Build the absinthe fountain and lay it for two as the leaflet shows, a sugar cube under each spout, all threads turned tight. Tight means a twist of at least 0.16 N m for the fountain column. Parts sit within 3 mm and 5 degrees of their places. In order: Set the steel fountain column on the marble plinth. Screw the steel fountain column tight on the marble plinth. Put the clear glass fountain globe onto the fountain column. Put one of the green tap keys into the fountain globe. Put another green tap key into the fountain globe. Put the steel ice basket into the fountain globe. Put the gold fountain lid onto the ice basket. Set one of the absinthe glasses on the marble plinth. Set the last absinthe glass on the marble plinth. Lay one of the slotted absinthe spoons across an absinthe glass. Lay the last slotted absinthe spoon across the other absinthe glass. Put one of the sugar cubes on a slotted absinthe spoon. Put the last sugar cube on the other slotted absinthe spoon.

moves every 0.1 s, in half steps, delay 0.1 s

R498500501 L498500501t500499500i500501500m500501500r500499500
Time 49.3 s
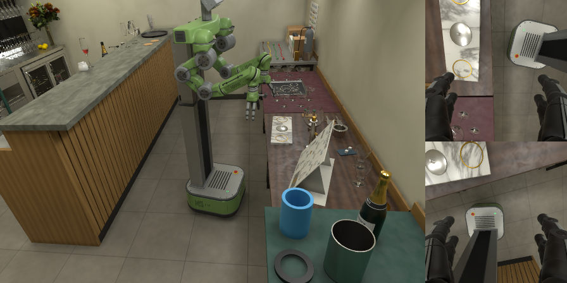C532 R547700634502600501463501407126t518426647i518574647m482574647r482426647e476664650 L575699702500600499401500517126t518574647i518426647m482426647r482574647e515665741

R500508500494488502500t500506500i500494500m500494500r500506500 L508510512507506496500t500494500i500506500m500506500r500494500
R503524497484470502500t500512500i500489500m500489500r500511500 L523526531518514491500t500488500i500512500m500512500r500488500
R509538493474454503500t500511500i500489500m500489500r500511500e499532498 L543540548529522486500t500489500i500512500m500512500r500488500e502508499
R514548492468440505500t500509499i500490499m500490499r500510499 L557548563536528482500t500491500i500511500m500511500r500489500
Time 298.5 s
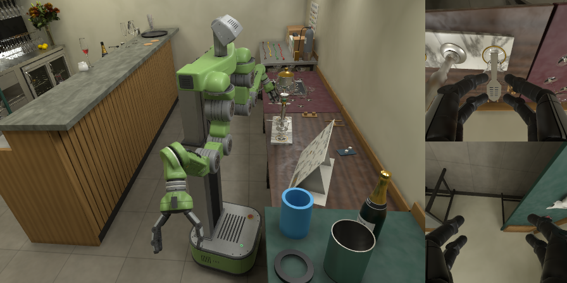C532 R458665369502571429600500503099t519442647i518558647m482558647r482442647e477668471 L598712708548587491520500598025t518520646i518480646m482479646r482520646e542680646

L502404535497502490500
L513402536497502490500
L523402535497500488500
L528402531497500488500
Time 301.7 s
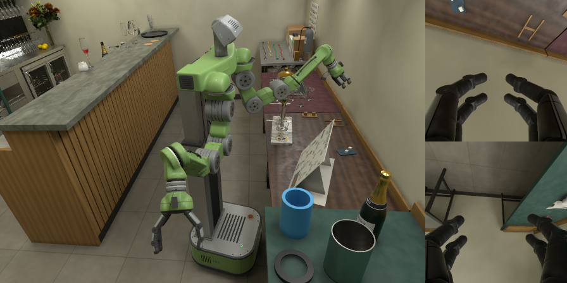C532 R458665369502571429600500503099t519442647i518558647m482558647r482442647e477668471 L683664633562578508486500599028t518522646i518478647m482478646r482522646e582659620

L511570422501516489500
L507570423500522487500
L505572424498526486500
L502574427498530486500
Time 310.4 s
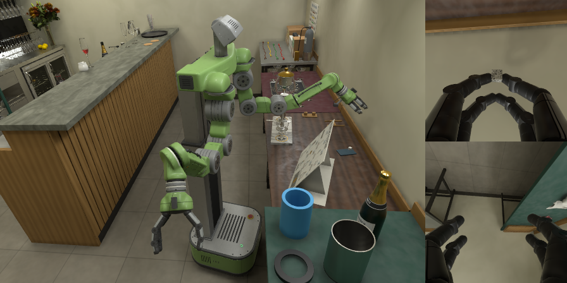C532 R458666369502571429600500503099t519442647i518558647m482558647r482442647e477668471 L695682594574565483523500597011t518514646i518487646m482494646r482505647e580676610

L501396496
L498398494500502500500
L495402491500510500500
L491412490500514500500
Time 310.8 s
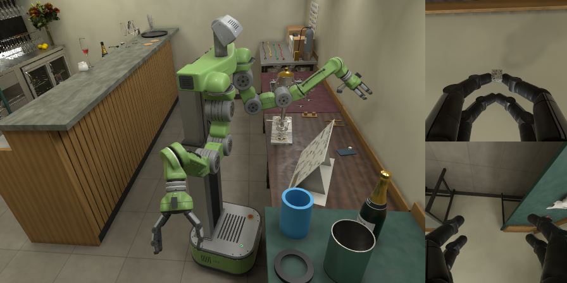C532 R458666369502571429600500503099t519442647i518558647m482558647r482442647e477668471 L696660593575564485520500598011t518514646i518487646m482494646r482505647e585663608

L489426491500516500500
L491442490500516500500
L494468495500512500500
hold
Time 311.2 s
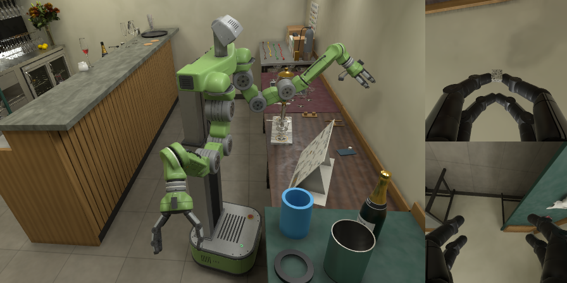C532 R458666369502571429600500503099t519442647i518558647m482558647r482442647e477668471 L694644590573565477530499595011t518514646i518487646m482494646r482505647e589652609

L499500502
hold
hold
B498500507
B496500518
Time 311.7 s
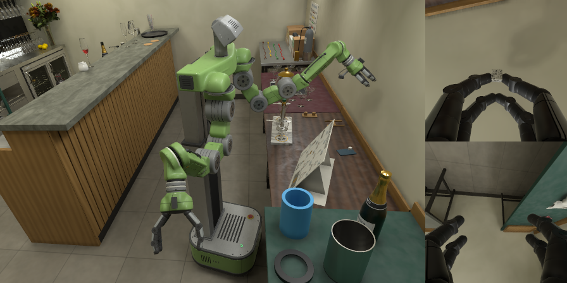C532 R458666369502571429600500503099t519442647i518558647m482558647r482442647e477668471 L694643589572565475533499595011t518514646i518487646m482494646r482505647e589651609

B492501532
B489501544
L496498507498500500500 B486501555
B485500563
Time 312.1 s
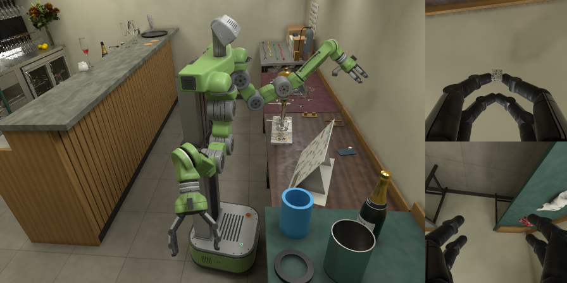C532 R474666368508571430599500511099t519442647i518558647m482558647r482442647e483668471 L689643607574565482524499597011t518514646i518487646m482494646r482505647e583651618

B483500570
B482500574
B482501576
B482500576
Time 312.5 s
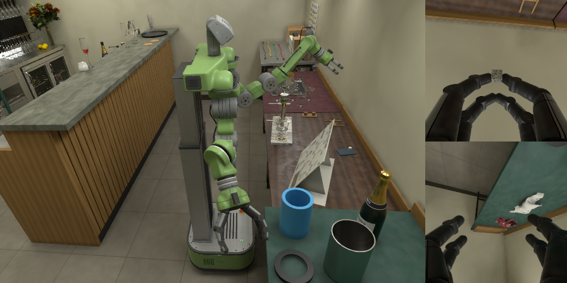C532 R509666371522571433595500531099t519442647i518558647m482558647r482442647e497668474 L671643649576565497504500600011t518514646i518487646m482494646r482505647e565651638

B482500573
B483501568
B486501560
B488500550
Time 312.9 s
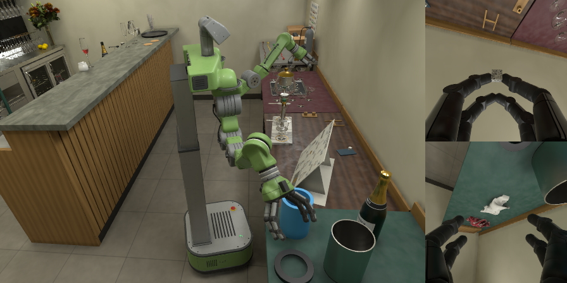C532 R545665382536571439586500551099t519442647i518558647m482558647r482442647e512668480 L643643689575565513482500598011t518514646i518487646m482494646r482505647e542651655

B490500539
B493501527
B497500514
hold
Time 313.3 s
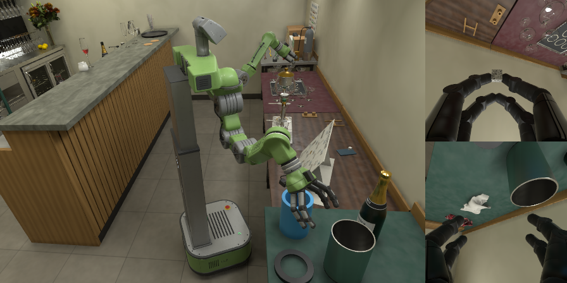C532 R564665391543571444579500561099t519442647i518558647m482558647r482442647e519668484 L624643708573565522470500596011t518514646i518487646m482494646r482505647e528651662

hold
hold
hold
L495498502
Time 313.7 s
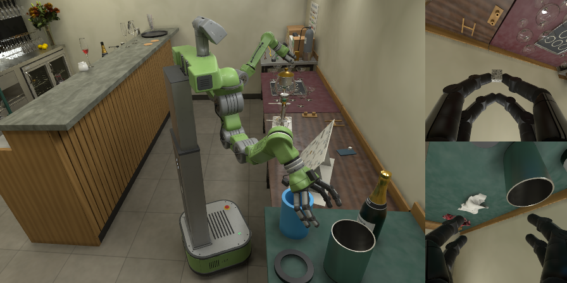C532 R566666391543571444579500562099t519442647i518558647m482558647r482442647e520668485 L623643709573565523470500595011t518514646i518487646m482494646r482505647e527651662

hold
hold
hold
L495502502500502500500
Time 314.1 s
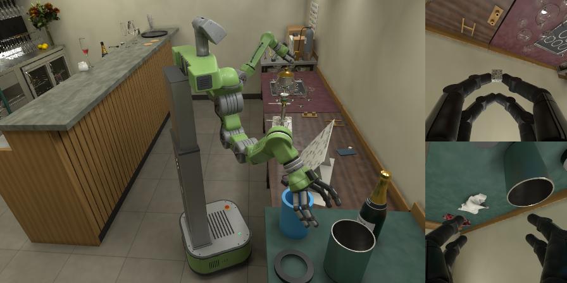C532 R565665391544571444579500562099t519442647i518558647m482558647r482442647e520668485 L623643709573565523470500595011t518514646i518487646m482494646r482505647e527651662

L474512512500512500500
L450524524500524500500
L432534532500534500500
L420542536500540500500
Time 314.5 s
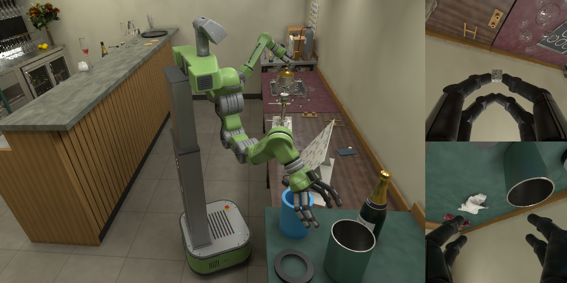C532 R566666391544571445579500562099t519442647i518558647m482558647r482442647e520668485 L618646711574565517478500598011t518514646i518487646m482494646r482505647e524654665

L415548534499538502500
L412552529499534502500
L411556520499524502500
L417562512499514502500
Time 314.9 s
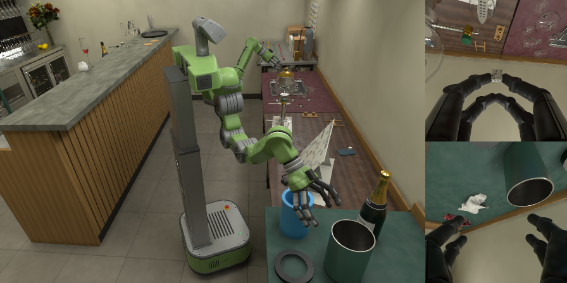C532 R565665392544571444579500562099t519442647i518558647m482558647r482442647e520668485 L601656717576565497505500600011t518514646i518487646m482494646r482505647e512659671

L444578496499508502500
L474592484500506500500
L502598477500506500500
L520600475499508502500
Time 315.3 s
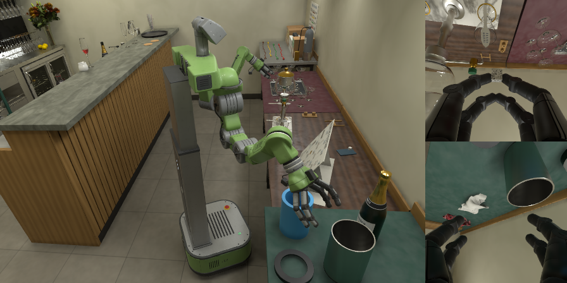C532 R565665391544571444579500562099t519442647i518558647m482558647r482442647e520668485 L589672716575565491512499599011t518514646i518487646m482494646r482505647e504670668

L533596474499510502500
L538592473500510500500
L537586475500508500500
L534576478500508500500
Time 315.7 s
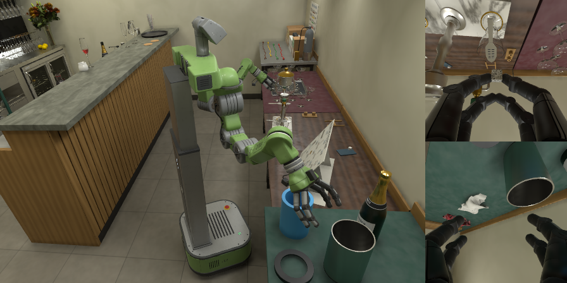C532 R566666392544571444579500562099t519442647i518558647m482558647r482442647e520668485 L596693711574566486519500598011t518514646i518487646m482494646r482505647e504679664

L529560481500506500500
L523548485500504500500
L514532490
L508518495500502500500
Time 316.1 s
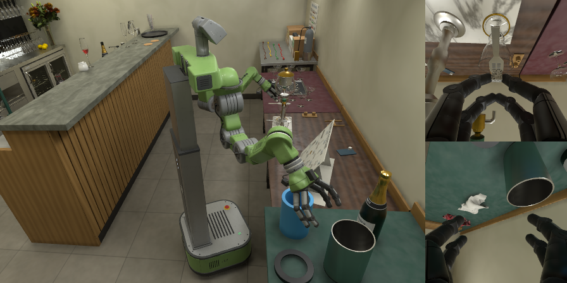C532 R566665391544571444579500562099t519442647i518558647m482558647r482442647e520668485 L603707706573566482523500597011t518514646i518487646m482494646r482505647e507684662

L505510498
L503506499
hold
hold
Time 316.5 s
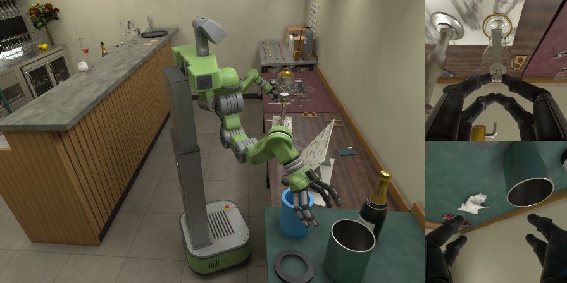C532 R566665391544571444579500562099t519442647i518558647m482558647r482442647e520668485 L605710705573566482524500597011t518514646i518487646m482494646r482505647e507685662

hold
L505500498
L514504497
L520504497
L520504497501500498500
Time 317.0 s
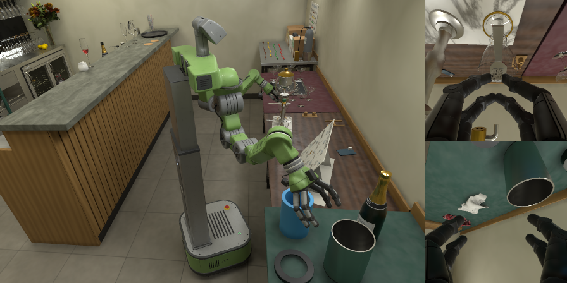C532 R566665391544571444579500562099t519442647i518558647m482558647r482442647e520668485 L606711705573566482524500597011t518514646i518487646m482494646r482505647e508685662

L519504494
L517502494
L517504496498498499500
L516504497
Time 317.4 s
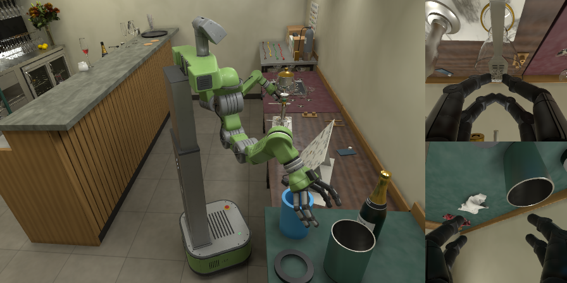C532 R566665391544571444579500562099t519442647i518558647m482558647r482442647e520668485 L611711704573566482525500597011t518514646i518487646m482494646r482505647e511685662

L509502499
L503502499
L498502499
L497502501
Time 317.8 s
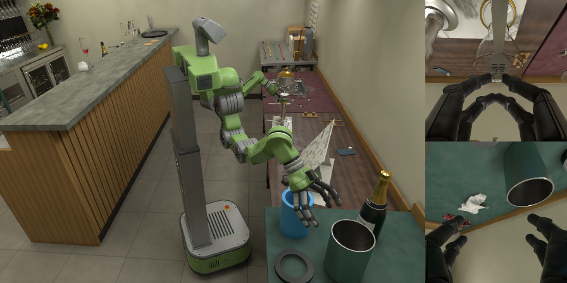C532 R566666391544571444579500562099t519442647i518558647m482558647r482442647e520668485 L614712703573566482524500597011t518514646i518487646m482494646r482505647e512684663

hold
hold
L497500501
Lt500493497i500509497m500511495r500489495
Lt500498499i500503499m500504498r500496498
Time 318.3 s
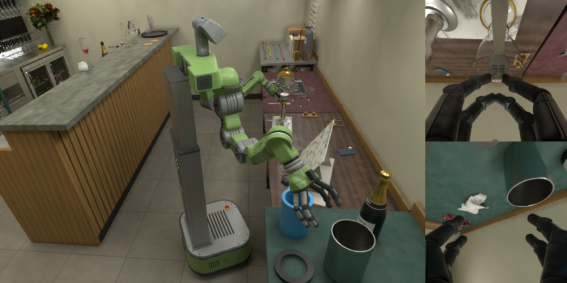C532 R566666391544571444579500562099t519442647i518558647m482558647r482442647e520668485 L614713703573565482524500597011t518514646i518487646m482494646r482505647e512685663

Lt500501500i500499500m500499500r500501500
Lt500501500i500499500m500499500r500501500
Lt500502500i500498500m500498500r500502500
Lt500502500i500498500m500498500r500502500
Lt500506500i500495500m500493500r500507500
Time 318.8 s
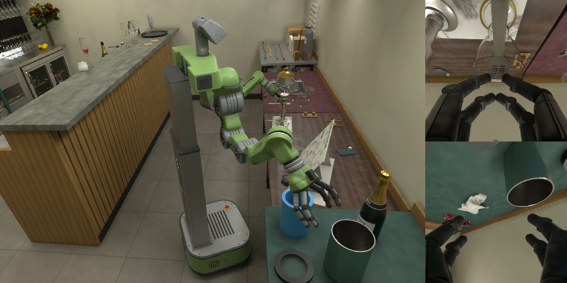C532 R566666391544571444579500562099t519442647i518558647m482558647r482442647e520668485 L614713703573565482524500597015t518516646i518485647m482492647r482507647e512685663

Lt500508500i500493500m500487500r500514500
Lt500505500i500495500m500488500
Lt500501500
hold
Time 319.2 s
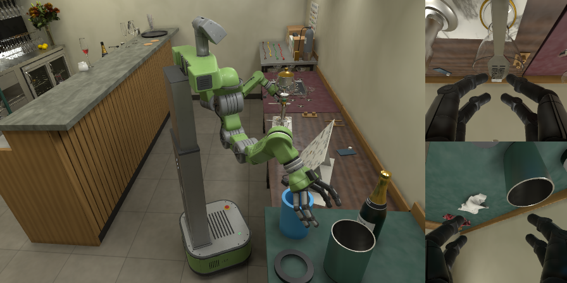C532 R566666391544571444579500562099t519442647i518558647m482558647r482442647e520668485 L614713703573565482524500597028t518523646i518479647m482482647r482518647e512685663

hold
Lt500498500i500503500m500504500r500496500
Lt500496500i500505500m500506500r500494500
Lt500496500i500505500
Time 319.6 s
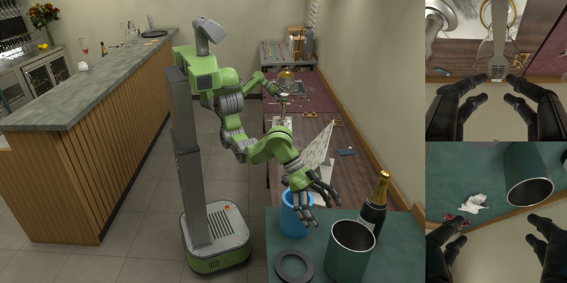C532 R566666391544571444579500562099t519442647i518558647m482558647r482442647e520668485 L614713703573565482524500597026t518521646i518479647m482480647r482520647e512685663

Lt500496500i500505500m500506500r500494500
Lt500496500i500505500m500506500r500494500
Lt500496501i500505500m500506500r500494500
Lt500496501i500505500m500506500r500494500
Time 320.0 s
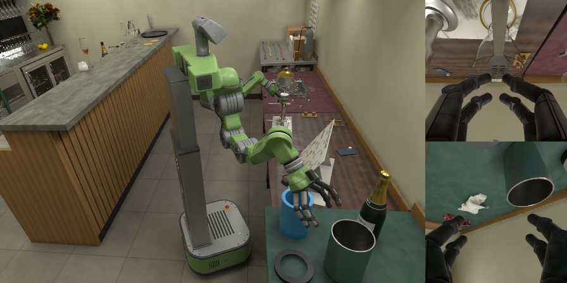C532 R566666391544571444579500562099t519442647i518558647m482558647r482442647e520668485 L614713703573565482524500597015t518516646i518485647m482487647r482513647e512685663

Lt500501500i500501500m500506500r500494500
Lt500501499m500506499r500494499
Lt500495498i500506498m500504498r500496498
Lt500490497i500510496m500507496r500493496
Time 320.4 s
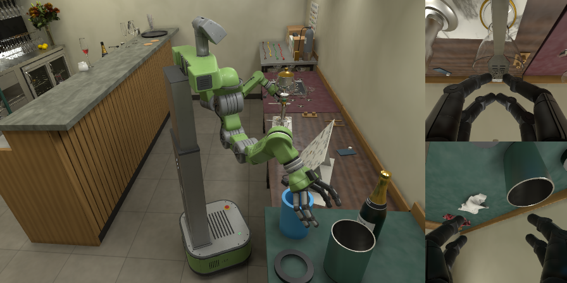C532 R566666391544571444579500562099t519442647i518558647m482558647r482442647e520668485 L614713703573565482524500597014t518517647i518486647m482493647r482507647e512685663

Lt500487496i500515494m500511494r500488494
Li500516493m500511494
hold
Lt500490496
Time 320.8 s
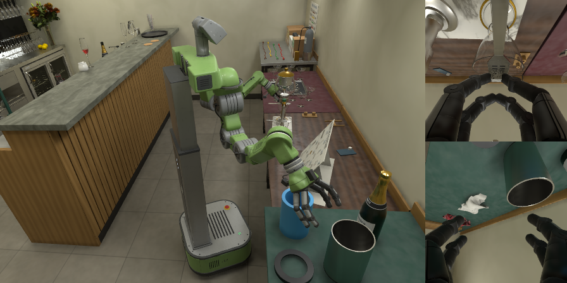C532 R566666391544571444579500562099t519442647i518558647m482558647r482442647e520668485 L614713703573565482524500597011t518513647i518487647m482494645r482506646e512685663

L497496501
L497494501
L497494501
L498494499
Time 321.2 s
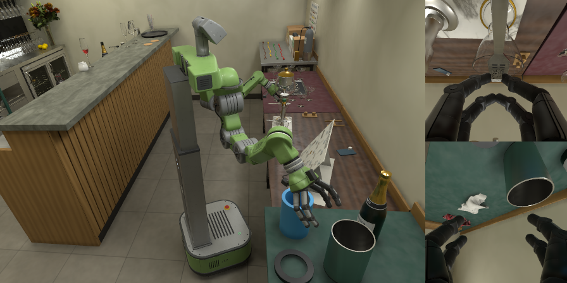C532 R566665391544571444579500562099t519442647i518558647m482558647r482442647e520668485 L614712703573565482524500597011t518513647i518487647m482494645r482506646e512684663

hold
hold
hold
L499498504500498496500
L498500506498498493500
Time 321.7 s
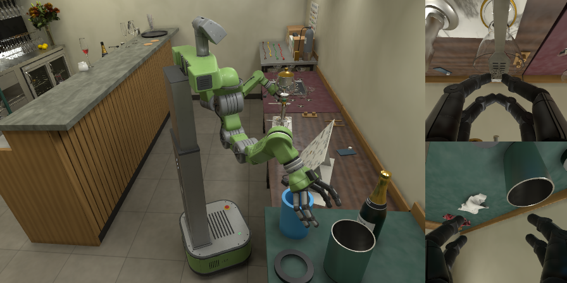C532 R566666391544571444579500562099t519442647i518558647m482558647r482442647e520668485 L614712703574565482524500597011t518513647i518487647m482494645r482506646e512684663

L496502505498498495500
L497502503
L497502501
L497502501
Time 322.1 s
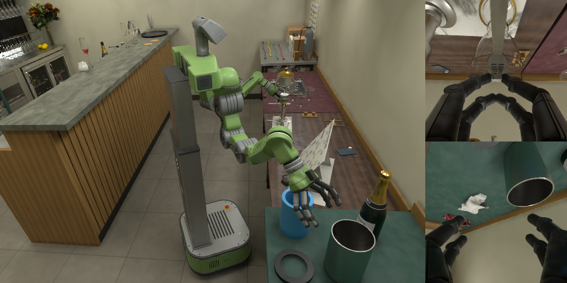C532 R566665391544571444579500562099t519442647i518558647m482558647r482442647e520668485 L614712704576563482522501597011t518514647i518487647m482494645r482506646e511685662

hold
L497500501
hold
Lt500493497i500512495m500508496r500492496
Lt500497499i500504499m500503499r500497499
Lt500501500i500499500m500499500r500501500
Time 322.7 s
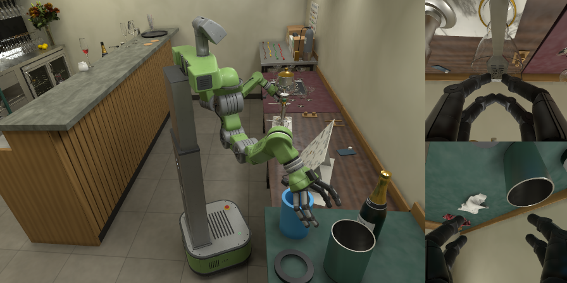C532 R566665391544571444579500562099t519442647i518558647m482558647r482442647e520668485 L614713704576563482522501597011t518514647i518487647m482494645r482506646e511686662

Lt500501500i500499500m500499500r500501500
Lt500502500i500498500m500498500r500502500
Lt500502500i500498500m500498500r500502500
Lt500505500i500495500m500493500r500507500
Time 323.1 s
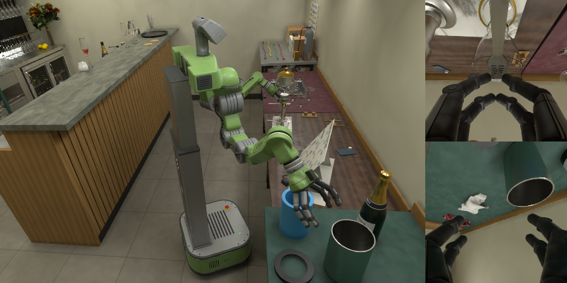C532 R566666391544571444579500562099t519442647i518558647m482558647r482442647e520668485 L614713704576563482522501597016t518516647i518484647m482492646r482508646e511686662

Lt500507499i500493499m500488500r500513500
Lt500504499i500495499m500488500
Lt500502500m500492501r500508501
Lm500496501
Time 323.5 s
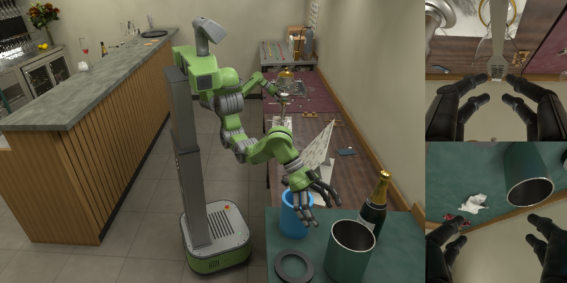C532 R566665391544571444579500562099t519442647i518558647m482558647r482442647e520668485 L614713704576563482522501597027t518522646i518478647m482481646r482519646e511686662

Lr500502500
hold
Lr500501500
hold
L495498502
L476490508
L451478516500498500500t500502500i500497500m500497500r500503500
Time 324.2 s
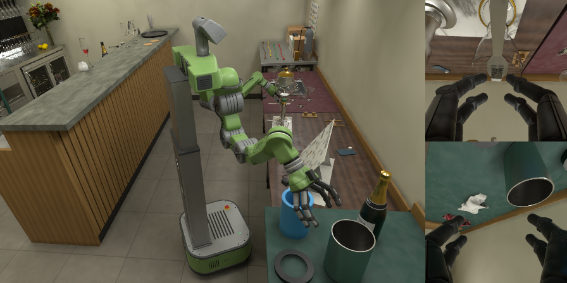C532 R566666391544571444579500562099t519442647i518558647m482558647r482442647e520668485 L613712704576563482522501597028t518522647i518478646m482479647r482522647e511686662

L435462525501496503500t500503500m500496500
L431450532502492505500m500497500
L430440538502490507500
L433434541501488509500
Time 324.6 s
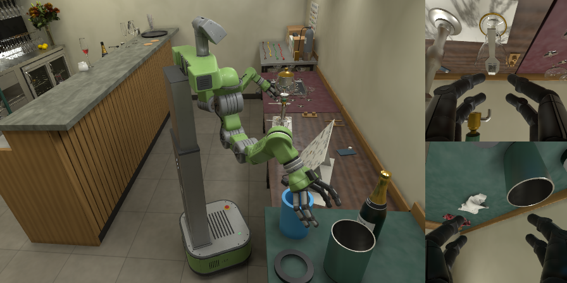C532 R565665391544571444579500562099t519442647i518558647m482558647r482442647e520668485 L600704709575565487518500598034t518525647i518475647m482475647r482525647e505685662

L438428545500486511500
L443424545500486513500
L450416541500486513500
L459408536501486513500
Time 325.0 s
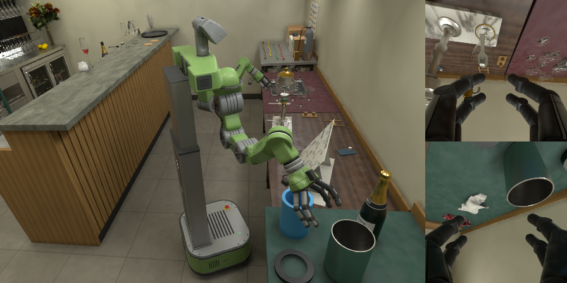C532 R566665392544571444579500562099t519442647i518558647m482558647r482442647e520668485 L587688719571571494508500600034t518525647i518475647m482475647r482525647e502678665

L471404527501488515500
L480400520501488515500
L489396511501490515500
L498396506501492515500
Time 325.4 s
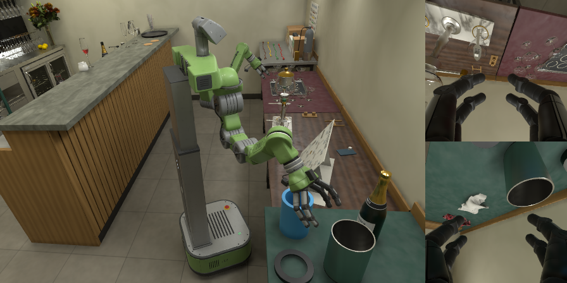C532 R566665392544571444579500562099t519442647i518558647m482558647r482442647e520668485 L581668724563578501498500600034t518525647i518475647m482475647r482525647e505664670

L504400500499492515500
L508410496500494513500
L508424495500496511500
L508440495499498508500
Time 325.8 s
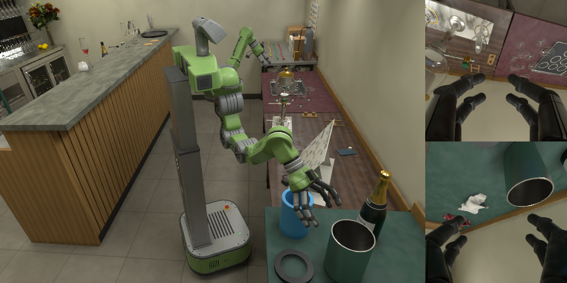C532 R566665392544571444579500562099t519442647i518558647m482558647r482442647e520668485 L583648724555584504493500600034t518525647i518475647m482475647r482525647e510644674

L504466495
L498488499
hold
hold
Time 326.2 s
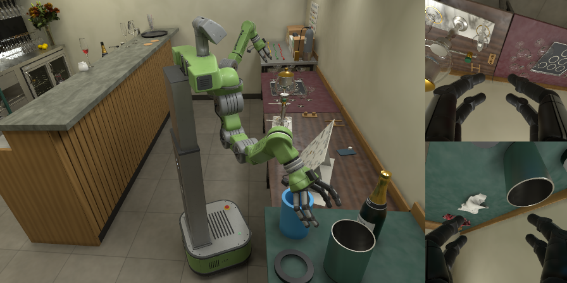C532 R566666391544571444579500562099t519442647i518558647m482558647r482442647e520668485 L584642723552585503493500600034t518525647i518475647m482475647r482525647e513636674

hold
hold
B501500497
B504499490
B507498479
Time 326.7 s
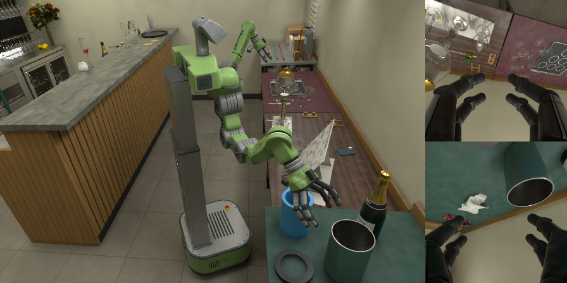C532 R565665391543571444579500562099t519442647i518558647m482558647r482442647e520668484 L584642723552585503493500600034t518525647i518475647m482475647r482525647e513636674

B511496468
B515495457
B518493448
B520492440
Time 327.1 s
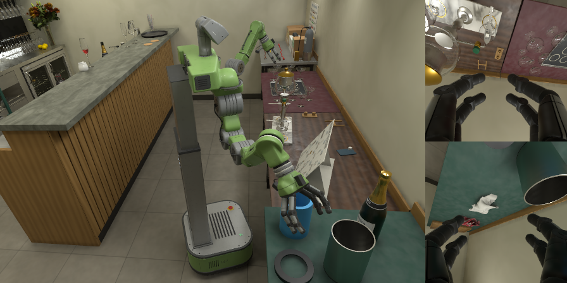C532 R553665384538571440584500554099t519442647i518558647m482558647r482442647e516668480 L601642713553585498502501600034t518525647i518475647m482475647r482525647e526636670

B522492433
B524491427
B526490423
B527490421
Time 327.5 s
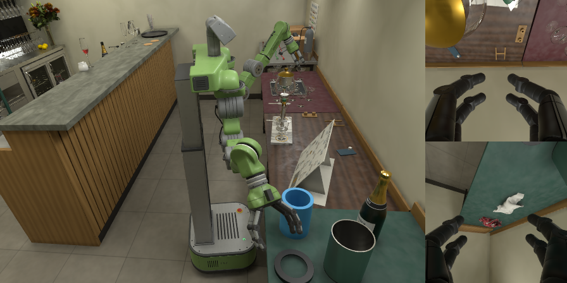C532 R524665370526571434593500537099t519442647i518558647m482558647r482442647e506668472 L636642683551585488522500598034t518525647i518475647m482475647r482525647e553636656

B526490421
B526490422
B525490425
B524491428
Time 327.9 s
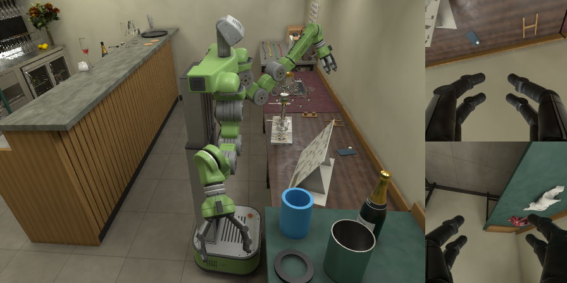C532 R486665362510571430599500514099t519442647i518558647m482558647r482442647e493668465 L669642640547585477544501590034t518525647i518475647m482475647r482525647e582636633

B522492434
B519493442
B516494451
B514495460
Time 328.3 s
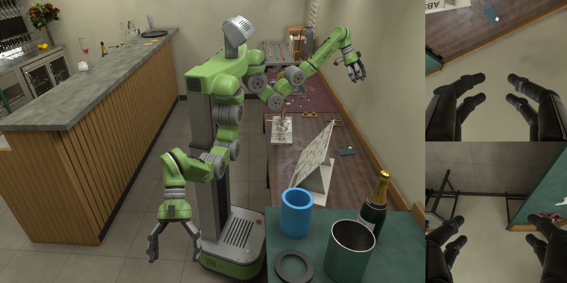C532 R453666362496571430600500494099t519442647i518558647m482558647r482442647e480668462 L687642598541585468561500579034t518525647i518475647m482475647r482525647e601636609

B510497470
B506498481
hold
hold
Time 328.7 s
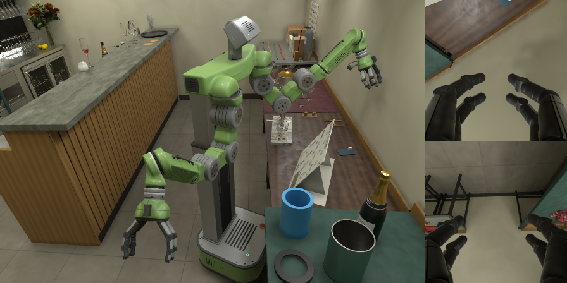C532 R438666364489571430599500485099t519442647i518558647m482558647r482442647e474668462 L693642577538585464568500573034t518525647i518475647m482475647r482525647e608636596

hold
hold
hold
hold
